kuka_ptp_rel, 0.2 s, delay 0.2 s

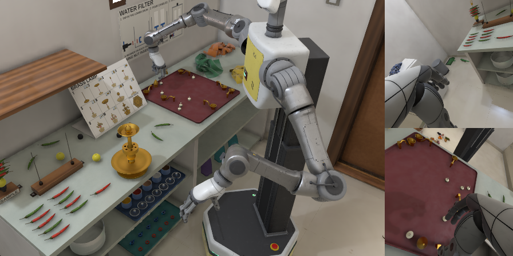R joints 43 81 -69 70 111 -73 -132, 479 -692 128, 19 -29 -94, -52 78 -35, 55, tips 13 15 134, 25 87 135, 6 86 135, -11 43 71. L joints -18 48 14 135 37 -78 30, 421 499 224, 0 0 -100, -99 -17 0, 104, tips 9 10 133, 25 -112 135, 7 -113 135, -11 -113 131. Torso joints 843. Base. Camera 601 1301 1189, -14 -79 -60, -99 16 2

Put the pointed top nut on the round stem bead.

R: PTP_REL {A1 -0.57, A2 -3.34, A3 0.84, A4 -5.98, A5 -0.51, A6 0.11, A7 -3.54}
R: GRIP(54.8)
L: PTP_REL {A1 -0.12, A2 -0.03, A3 0.09, A4 0.09, A5 0.01, A6 0.03, A7 -0.02}
